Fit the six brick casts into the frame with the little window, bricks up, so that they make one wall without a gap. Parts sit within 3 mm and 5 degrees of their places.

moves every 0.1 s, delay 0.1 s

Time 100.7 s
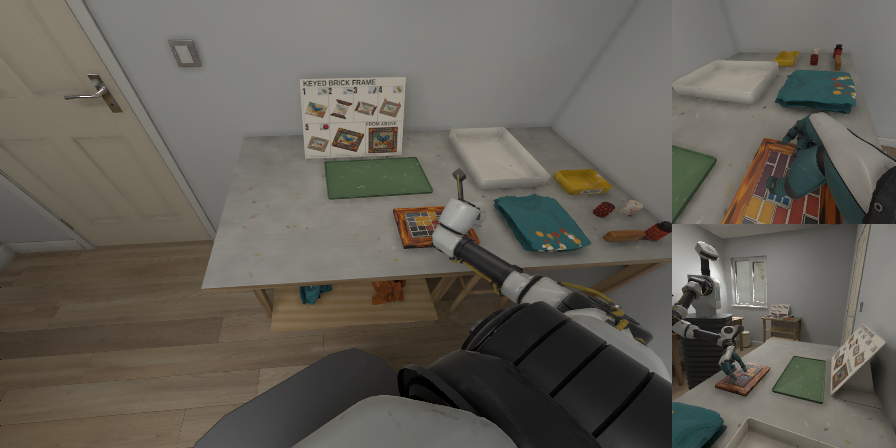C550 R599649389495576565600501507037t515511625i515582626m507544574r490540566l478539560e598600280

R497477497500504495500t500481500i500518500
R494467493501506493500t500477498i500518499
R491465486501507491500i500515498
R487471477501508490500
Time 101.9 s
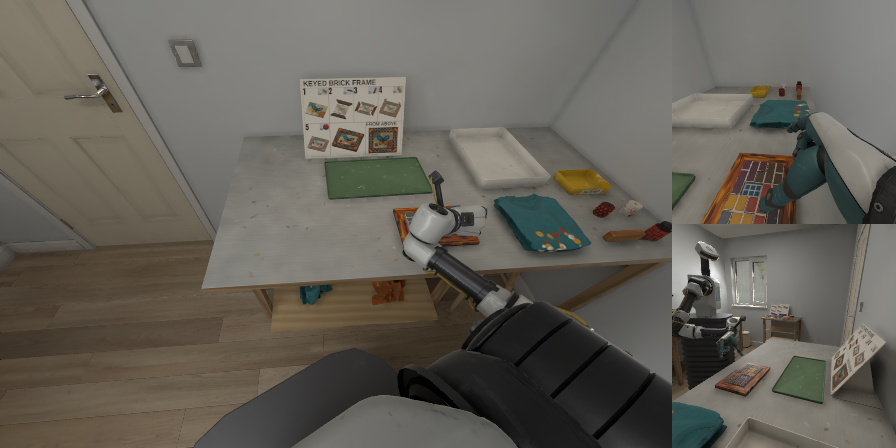C550 R591633371526573564597477487072t515487623i515605623m507544574r490540566l478539560e592609275

hold
hold
hold
hold
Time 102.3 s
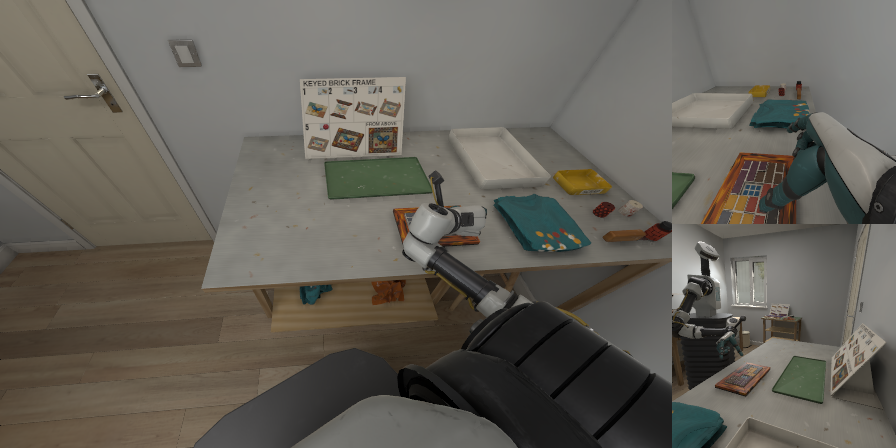C550 R591634371526573563597477487072t515487623i515605623m507544574r490540566l478539560e592609274

hold
hold
hold
hold
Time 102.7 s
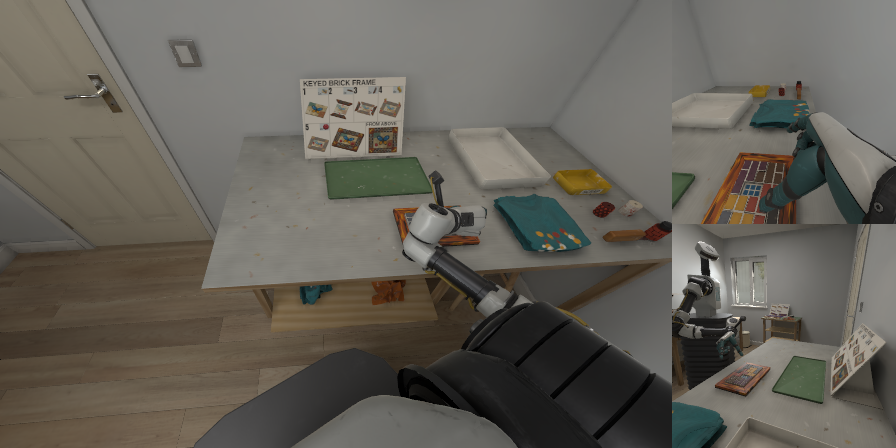C550 R591634371526573563597477487072t515487623i515605623m507544574r490540566l478539560e592609274

done
